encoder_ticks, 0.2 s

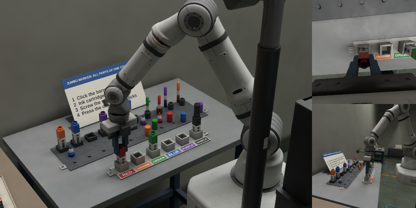R joints -41 26 118 0 37 36, 408 299 82, 0 0 -100, 8 -100 0, 23. Torso joints 490. Base. Camera -820 907 1036, 74 -45 -49, -52 -85 -1
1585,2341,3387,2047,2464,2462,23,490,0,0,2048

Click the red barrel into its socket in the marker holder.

1585,2341,3387,2047,2464,2462,37,490,0,0,2048
